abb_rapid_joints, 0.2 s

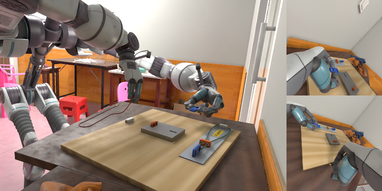R joints 142 15 -109 115 72 -97 135, 656 60 833, 0 -1 -100, 80 -60 0, 0, tips 24 48 133, 28 66 135, 9 55 80. L joints 97 47 -64 81 128 -34 15, 896 118 847, -13 -92 -37, -99 14 0, 8, tips 25 -37 133, 27 -74 135, 9 -56 78. Torso joints 271. Base. Camera 1256 -577 1078, -63 74 -24, 75 66 6
T_ROB_R: MoveAbsJ [142.4,15.4,-108.9,114.9,71.7,-97.2,135.3], vmax, fine, tool0;
T_ROB_R: g_MoveTo 0.0;
T_ROB_R: Set_thumb [24.2,48.0,133.0];
T_ROB_R: Set_index [27.6,66.0,135.4];
T_ROB_R: Set_middle [8.7,55.2,79.7];
T_ROB_L: MoveAbsJ [97.2,46.8,-64.3,81.5,127.6,-33.6,14.7], vmax, fine, tool0;
T_ROB_L: g_MoveTo 7.5;
T_ROB_L: Set_thumb [24.8,-37.3,133.3];
T_ROB_L: Set_index [26.8,-74.4,135.2];
T_ROB_L: Set_middle [9.1,-56.1,78.5];
Set_torso [271.1];
Set_base [0.0,0.0,0.0];

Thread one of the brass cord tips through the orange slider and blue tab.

T_ROB_R: MoveAbsJ [141.6,13.7,-109.4,108.2,77.8,-101.9,144.1], vmax, fine, tool0;
T_ROB_R: g_MoveTo 0.3;
T_ROB_R: Set_thumb [25.0,51.9,130.6];
T_ROB_R: Set_index [28.5,61.5,132.9];
T_ROB_R: Set_middle [8.7,55.2,79.5];
T_ROB_L: MoveAbsJ [97.0,46.8,-64.3,81.4,127.7,-33.6,14.6], vmax, fine, tool0;
T_ROB_L: g_MoveTo 0.0;
T_ROB_L: Set_thumb [25.6,-43.2,131.4];
T_ROB_L: Set_index [27.6,-68.8,132.8];
T_ROB_L: Set_middle [9.2,-56.2,78.5];
Set_torso [272.8];
Set_base [-0.1,0.0,0.0];
